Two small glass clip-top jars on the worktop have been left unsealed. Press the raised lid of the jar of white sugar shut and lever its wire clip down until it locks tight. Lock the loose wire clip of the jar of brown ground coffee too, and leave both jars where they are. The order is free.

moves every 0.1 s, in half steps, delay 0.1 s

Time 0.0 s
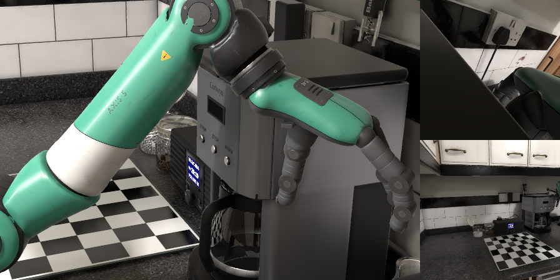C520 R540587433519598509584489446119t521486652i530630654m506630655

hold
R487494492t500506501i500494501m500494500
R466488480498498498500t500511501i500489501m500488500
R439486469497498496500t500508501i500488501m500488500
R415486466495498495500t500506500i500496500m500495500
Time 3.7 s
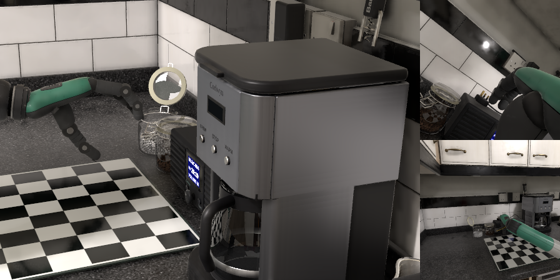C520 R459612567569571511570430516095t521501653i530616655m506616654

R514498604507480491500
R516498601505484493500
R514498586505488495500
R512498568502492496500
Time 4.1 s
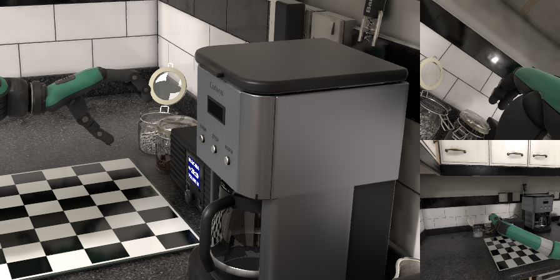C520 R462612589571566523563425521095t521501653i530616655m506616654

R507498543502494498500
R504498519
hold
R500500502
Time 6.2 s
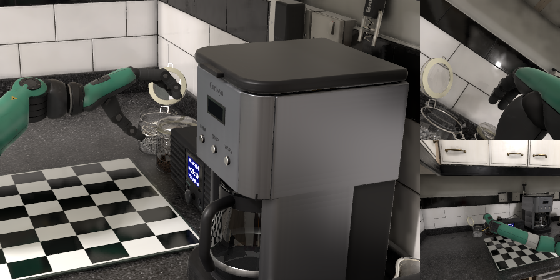C520 R476614601571565526561424522096t522500653i530616655m506616654

R510480497
R516486498t499501500
R512492499
hold
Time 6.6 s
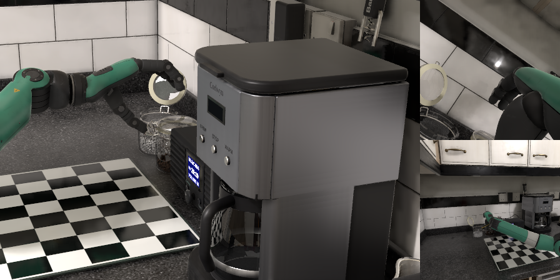C520 R478610601571565526561424522096t522500653i530616655m506616654

hold
R498498500
R483490504500490498500
R469478510500480498500
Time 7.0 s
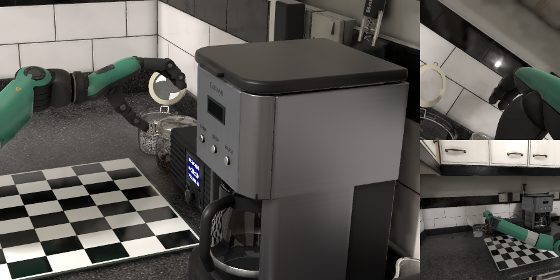C520 R478609601571565527561424523095t521500653i530616655m506616654

R466458518500472498500
R473444525502468498500
R483448520502472498500t501500500
R494458515502476498500
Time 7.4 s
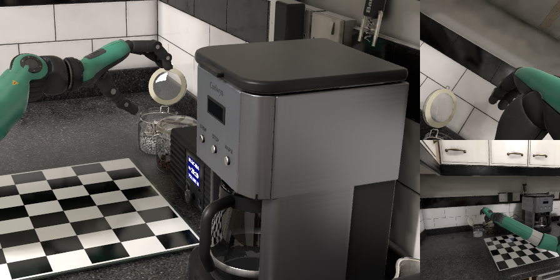C520 R471599606565564541554423534095t521500653i530616655m506616654

R499476510502486498500
R502492502
R502500500500498500500
hold
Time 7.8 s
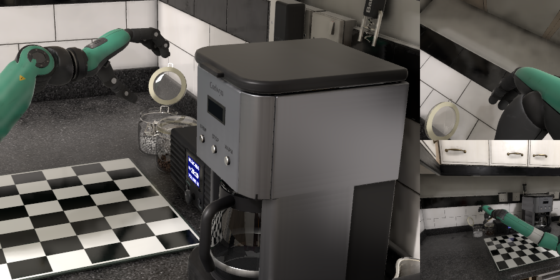C520 R471595608562563547550422538095t522500653i530616655m506616654

hold
hold
Rt520509502i501511498m500505500
Rt555541494i503532489m500518499
Rt570574473i505545479m500544494
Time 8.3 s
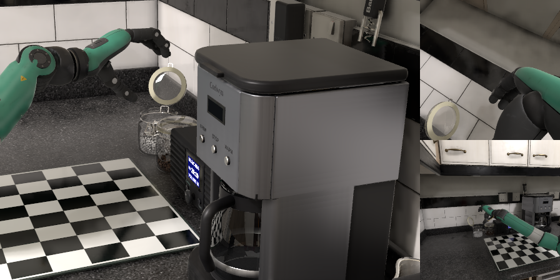C520 R471595608561563547550422539096t532504655i530621654m506618655

Rt549597450i506542475m500562477
Rt503591444i505527481m501553473
Rt482559461m501524484
Rt479530480i501509491m500509491
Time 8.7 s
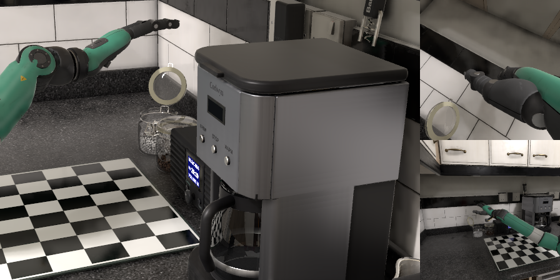C520 R471595608561563547550422539047t591610603i537669628m506684632

Rt491509494i500496502m500498501
Rt499500502i498468513m500478513
Rt504495505i496440512m500445518
Rt502495504i497443502m501433506
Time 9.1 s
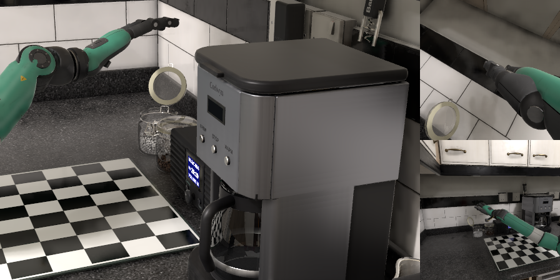C520 R471595608561563547550422539018t578625593i536653635m506673639

Rt501497503i498460491m501445494
Rt502497501
Rt505496501m500489496
Rt504497501m500496498
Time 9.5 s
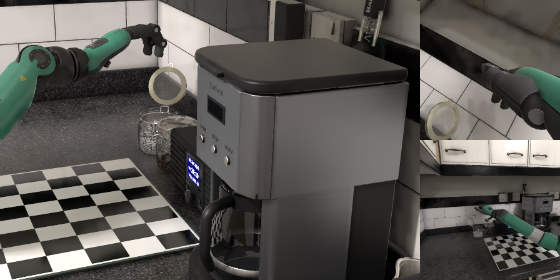C520 R471595608561563547550422539000t580621597i533601630m507608639

R500498504
R506498521t501499501
R511500544
R516502564
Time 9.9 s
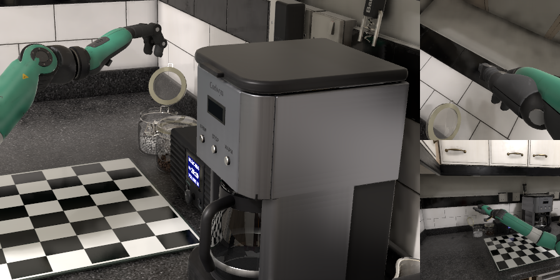C520 R472595611561563547550422539000t583618598i533601629m507605637

R521502577
R522502581
R520506583
R520510583
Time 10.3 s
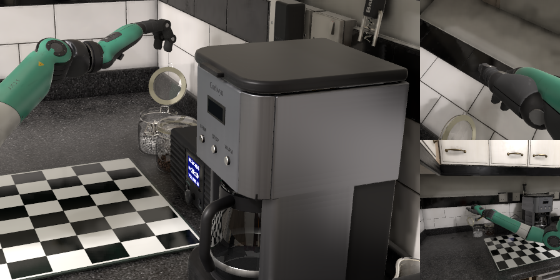C520 R476596628562563547550423539000t583618598i533601629m507605637

R520518581
R517530577
R516544566
R511556546
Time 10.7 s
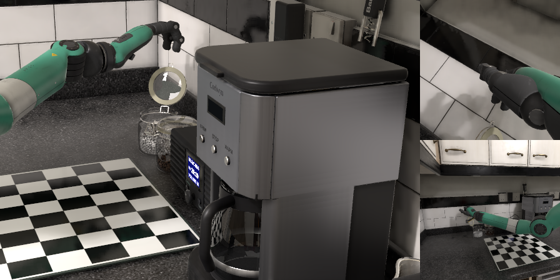C520 R481601646562563547550422539000t583618598i533601629m507605637

R507562525
R503554510
R500538498
R495522477
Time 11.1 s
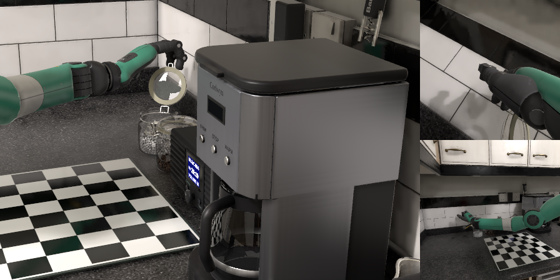C520 R482613650562563547550422538000t583618598i533601629m507605637

R489512456
R486500448
R486494448
R486490446500500502500
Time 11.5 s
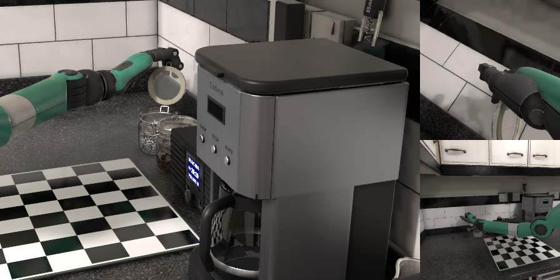C520 R479615641561563548550422539000t583618598i533601629m507605637

R487488442
R485492438m499500500
R483502438498502500500
R485516440
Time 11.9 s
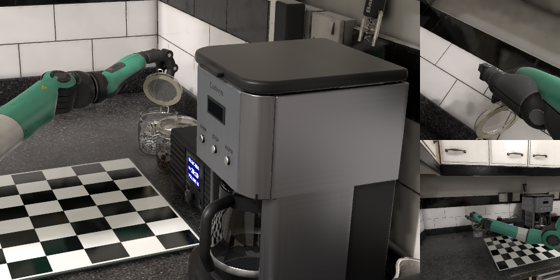C520 R476613628560564547551423539000t583618598i533601629m507605637

R486526446
R489534454498500502500
R492536465
R495536475
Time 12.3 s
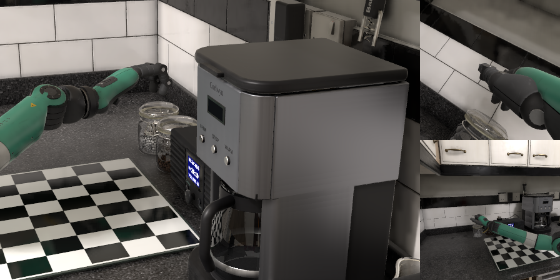C520 R473619617560565546552424540000t583618598i533601629m506605637

R496532483
R497526492
R498520496
Rm501500500
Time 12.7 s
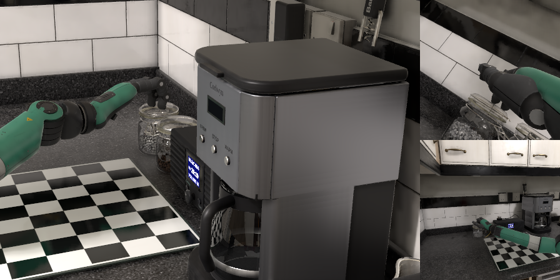C520 R472625614560565546551424540000t583618598i533601629m506606637

R500510500m501498501
hold
hold
R501482492m500496501
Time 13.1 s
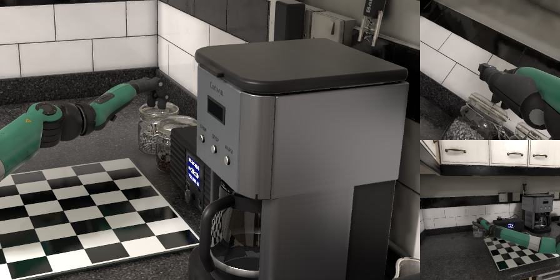C520 R472625614561565547551424539000t583618598i533601629m507607637

R500456482500502502500i500499501
R499434460502502498500m500499500
R497430441502502496500
R497444443m500501499
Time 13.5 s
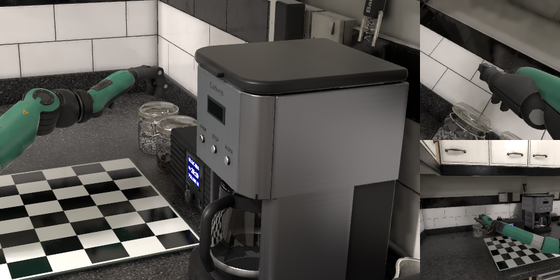C520 R472615607561564546551423539000t583618598i533600630m507604638

R497462457500502498500i500500499
R501480476
R501494492
R500500500500502500500
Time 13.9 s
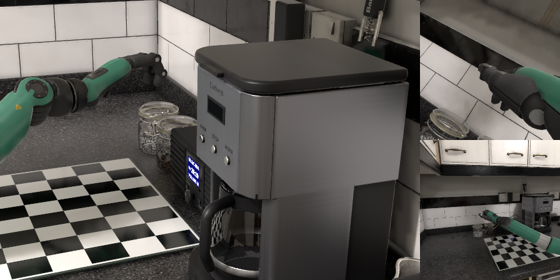C520 R472608599562563546551422538000t583618598i533600629m507605637

hold
hold
Ri500500501
Rt509489507i500503508m500502502
Rt514455529i498512520m500504505
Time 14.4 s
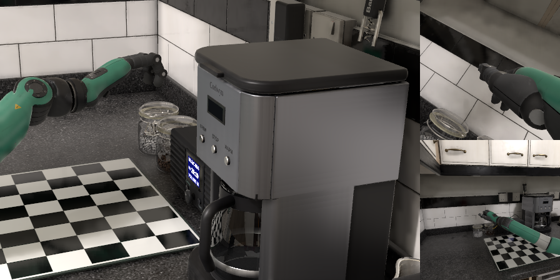C520 R472608599563563546551423537000t583618599i533601630m507605637

Rt494417549i498524522m499516513
Rt449392548i497530512m499518513
Rt432410528i498512506m499518511
Rt446447508i499500502
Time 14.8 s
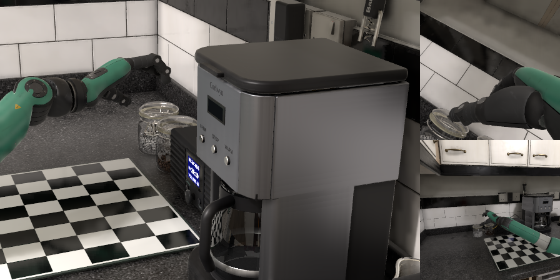C520 R472608599563563546551423537081t568525653i531630652m506622651

Rt470475496i500498501m500506502
Rt486490497
hold
Rt497503501i500497501m500499500
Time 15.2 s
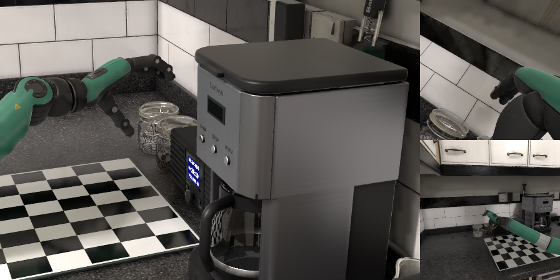C520 R472608599563563546551423537119t523487652i530629654m506630654

R502512502500498500500t499509501i500490501m500493500
R503532506500496500500t500511501i500486501m500488500
R507544513500494500500t500505500i500495500m500488500
R512550520500492500500t500504500i500496500m500495500
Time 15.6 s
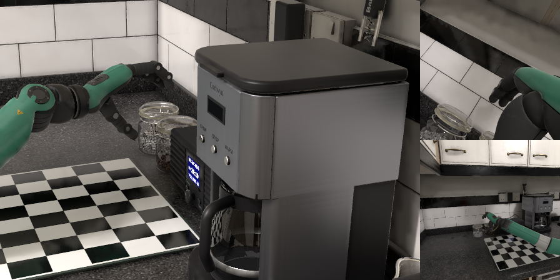C520 R472613600562563547550423539103t522497653i530617655m506622654

R519538526500492500500t500501500i500499500
R524522533500492500500t500507501i500494500m500499500
R522510531502492500500t500502500i500499500m500497500
R519504524502494500500t500505500i500497500
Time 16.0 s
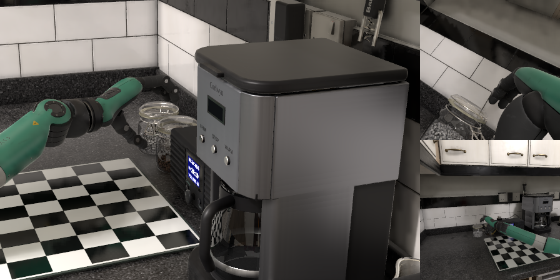C520 R477620607559563551548422541096t522500654i530614655m506618654

R508496513500496500500t500498499i500502500m500499500
R502486502t500499500i500501500
R497480492
R497476490
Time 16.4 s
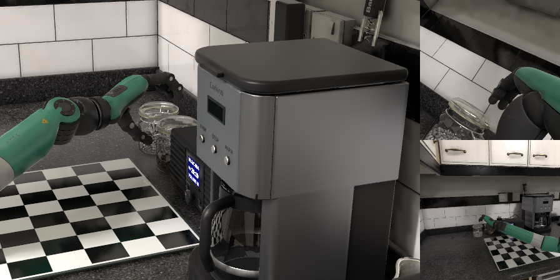C520 R478618609558563552546422542096t521500653i530615655m506616654

R499474492
R500472496
R500474500
R501476506
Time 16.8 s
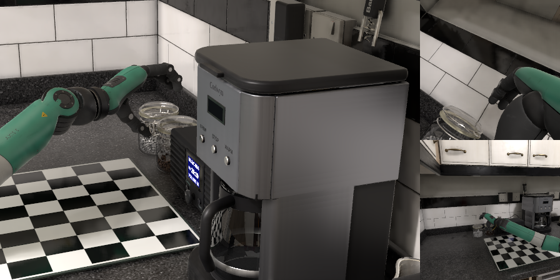C520 R478613607558563552547422542096t521500654i530615655m506616654

R503480510t500501499
R504486515
R503494510
hold
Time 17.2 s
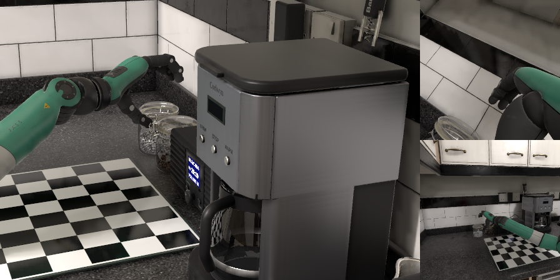C520 R479609610558563552547422542096t521500653i530615655m506616654

Rt500501501
hold
Rt501501501
R489494493t501495501i500506500m500505500
R474484481t502490500i500507501m500511500
R461472469t501486498i500510500m500513500
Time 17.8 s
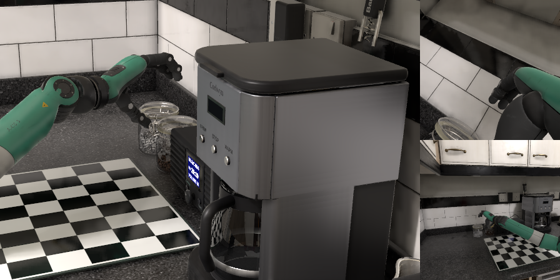C520 R477608609558563552547422542102t521497654i530619655m506619654

R452464460t500491498
R451456456i500506498
R451454454
R453454456
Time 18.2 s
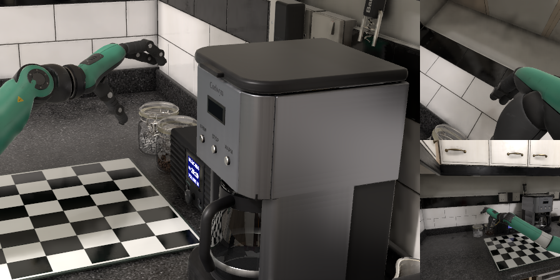C520 R467600600558563552547422542119t522486652i530628654m506630654

R456454461
R466462466t500501500
R473470475
R484482484
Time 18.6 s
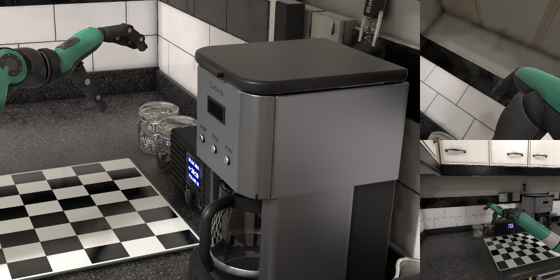C520 R458591591558563552546422542119t522486652i530630653m506630654

hold
R500498500
hold
hold
